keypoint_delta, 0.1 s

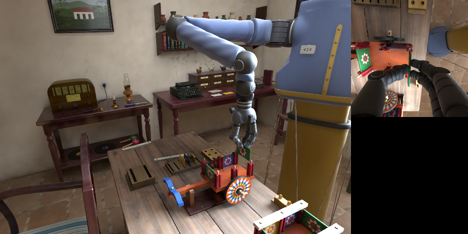R 284 447 831, 4 100 1, 92 -4 39, 0, tips 0 -12 176, 15 11 178, -15 11 178. Base. Camera 676, -1 34 94, 100 4 0

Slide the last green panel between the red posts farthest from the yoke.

R500505499505500501497500498t500511495i500491496m500492496 B500500500
